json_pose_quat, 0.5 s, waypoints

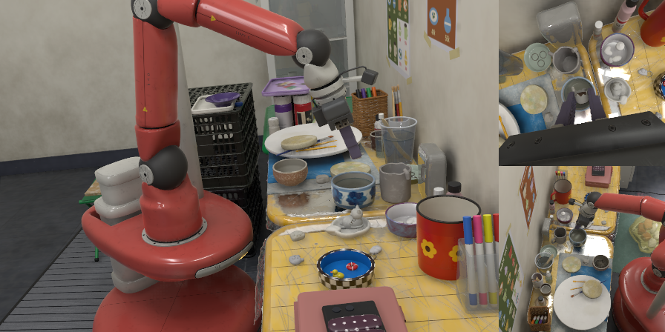R 479 218 631, 24 22 -95, 68 -73 0, 23. Camera 1093 -564 1010, -72 59 -37, 66 74 -12
{"arm": {"position": [0.479, 0.218, 0.631], "rotation": [0.059, -0.918, -0.361, -0.152], "gripper": 0.023}}

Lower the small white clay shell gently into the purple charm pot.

{"arm": {"position": [0.584, 0.200, 0.605], "rotation": [0.007, -0.984, -0.059, -0.166], "gripper": 0.022}}
